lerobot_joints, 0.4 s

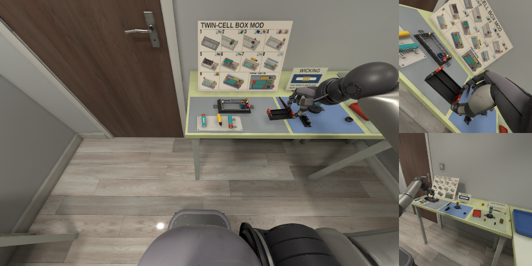R joints 151 85 52 114 -95 -77 27, 458 -319 124, 1 -2 -100, 100 1 1, 24, tips 13 14 104, 13 63 105, 5 38 53, -8 36 47. Torso joints 595. Base. Camera 123 -1 456, 58 1 -82, 1 -100 0
{"j1.pos": 151.0, "j2.pos": 85.2, "j3.pos": 52.3, "j4.pos": 113.6, "j5.pos": -94.8, "j6.pos": -76.7, "j7.pos": 27.2, "grip.pos": 30, "thumb_x.pos": 13.0, "thumb_y.pos": 13.7, "thumb_z.pos": 104.5, "index_x.pos": 12.7, "index_y.pos": 63.3, "index_z.pos": 105.0, "middle_x.pos": 5.4, "middle_y.pos": 38.0, "middle_z.pos": 52.7, "ring_x.pos": -8.4, "ring_y.pos": 35.9, "ring_z.pos": 47.2, "t1.pos": 595.4, "forward.pos": 0.0, "left.pos": 0.0, "turn_left.pos": 0.0}

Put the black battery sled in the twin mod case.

{"j1.pos": 147.0, "j2.pos": 77.5, "j3.pos": 50.3, "j4.pos": 111.9, "j5.pos": -94.6, "j6.pos": -70.0, "j7.pos": 32.6, "grip.pos": 11, "thumb_x.pos": 14.0, "thumb_y.pos": 31.3, "thumb_z.pos": 101.3, "index_x.pos": 14.7, "index_y.pos": 45.6, "index_z.pos": 101.1, "middle_x.pos": 5.4, "middle_y.pos": 38.1, "middle_z.pos": 52.6, "ring_x.pos": -8.3, "ring_y.pos": 35.9, "ring_z.pos": 47.1, "t1.pos": 595.4, "forward.pos": -0.1, "left.pos": 0.1, "turn_left.pos": 0.0}
